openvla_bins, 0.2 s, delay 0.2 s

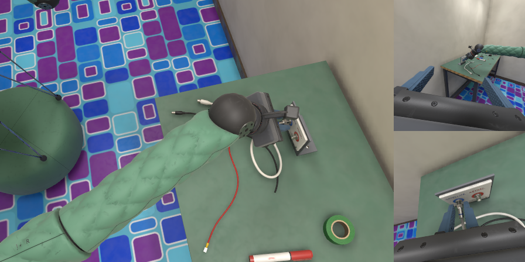R 203 -21 739, 66 3 75, 23 94 -24, 21. L -242 -497 745, 77 60 -19, -63 77 -9, 110. Base. Camera 731, 0 -40 -91

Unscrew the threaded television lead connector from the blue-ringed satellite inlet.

128 128 128 183 116 133 48 128 128 128 128 128 128 255 128 128 128
